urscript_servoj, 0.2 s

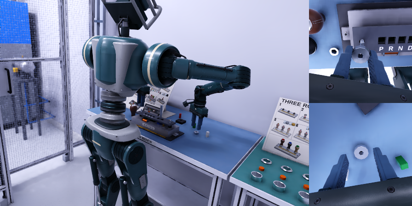R joints 86 49 -115 109 -102 65 -93, 402 -219 54, -1 1 -100, 41 91 0, 45. L joints 88 37 -109 135 -105 77 86, 277 109 122, 0 -1 -100, -24 -97 1, 28. Torso joints 491. Base. Camera -655 -759 540, 74 60 -30, 65 -76 8
servoj([1.5021, 0.8618, -2.0028, 1.9064, -1.7790, 1.1298, -1.6212]) # right
rq_move(151) # right
servoj([1.5382, 0.6476, -1.8947, 2.3555, -1.8358, 1.3431, 1.4944]) # left
rq_move(190) # left
set_torso([0.491])
set_base([0.000, 0.000, 0.0000])

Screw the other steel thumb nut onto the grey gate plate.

servoj([1.4980, 0.8647, -2.0053, 1.8988, -1.7849, 1.1232, -1.6396]) # right
servoj([1.5390, 0.6473, -1.8942, 2.3558, -1.8350, 1.3436, 1.4944]) # left
rq_move(255) # left
